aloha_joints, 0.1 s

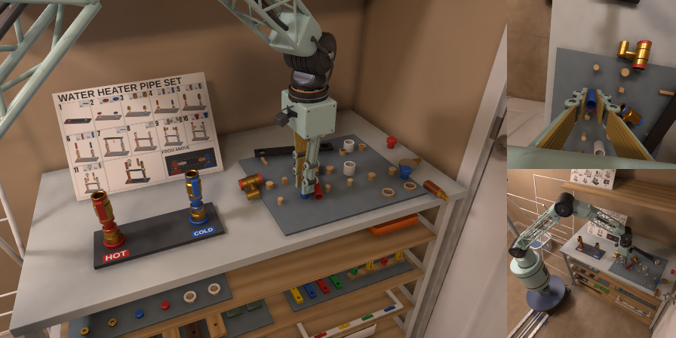R joints 18 49 80 0 51 27, 894 -289 58, 0 0 -100, 71 71 -1, 20. Torso joints 11. Base. Camera 137 -496 623, 75 35 -55, 40 -92 -4
[0.321, 0.847, 1.400, -0.007, 0.896, 0.468, 0.12, 0.011, 0.000, 0.000, 0.000]

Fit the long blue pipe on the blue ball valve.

[0.321, 0.837, 1.394, -0.007, 0.911, 0.467, 0.00, 0.011, 0.000, 0.000, 0.000]
